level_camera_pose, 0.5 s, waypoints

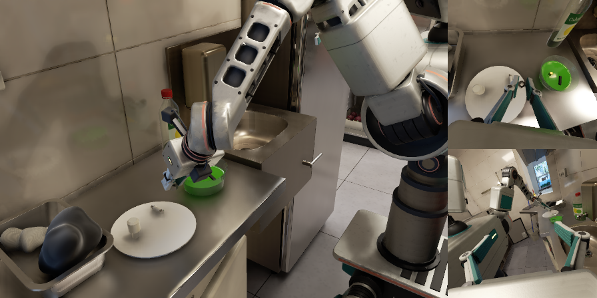R 367 254 1205, -40 7 -91, -90 17 41, 144. L -128 452 705, -39 75 53, 82 2 57, 19. Camera 550, -1 47 88, 100 3 0
R592563551460507409410517541144 L468613426461575553582502557019

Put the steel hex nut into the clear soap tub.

L481614462481579559595500531000
